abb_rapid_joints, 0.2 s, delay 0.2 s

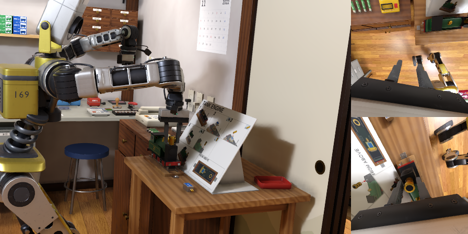R joints 102 22 -111 85 -77 75 164, 489 -89 131, 0 0 -100, -96 27 0, 34. L joints 111 47 -86 103 -71 106 35, 409 200 316, 0 0 -100, -40 -92 0, 39. Torso joints 357. Base. Camera -321 -1549 537, 48 86 -19, 88 -48 7
T_ROB_R: MoveAbsJ [101.8,22.4,-111.2,84.9,-77.0,74.7,164.3], vmax, fine, tool0;
T_ROB_R: g_MoveTo 34.4;
T_ROB_L: MoveAbsJ [111.4,47.1,-86.0,103.0,-70.7,105.5,35.4], vmax, fine, tool0;
T_ROB_L: g_MoveTo 39.0;
Set_torso [357.3];
Set_base [0.0,0.0,0.0];

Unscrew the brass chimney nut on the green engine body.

T_ROB_R: MoveAbsJ [101.6,22.5,-110.9,85.1,-77.4,74.8,161.0], vmax, fine, tool0;
Set_base [0.1,0.0,0.0];
